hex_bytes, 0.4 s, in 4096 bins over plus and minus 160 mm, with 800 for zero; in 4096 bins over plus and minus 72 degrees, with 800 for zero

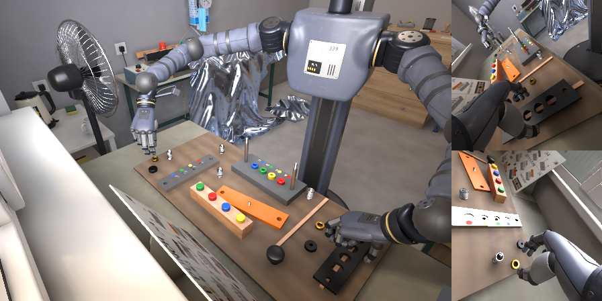R -260 528 787, 0 100 -3, -1 -3 -100, 32, tips 15 23 125, 24 71 125, 6 70 125, -10 40 66, -22 39 59. L 284 545 394, -1 100 2, 69 2 -73, 66, tips 15 -6 125, 24 -87 125, 6 -87 125, -10 -40 66, -22 -39 59. Base. Camera 596, -1 57 82, 100 1 0

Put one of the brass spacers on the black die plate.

800800800800800800A998008008008008008008008008008008008008008008007FA8068398008008004F9800800800800800800800800800800800800800800800800800800
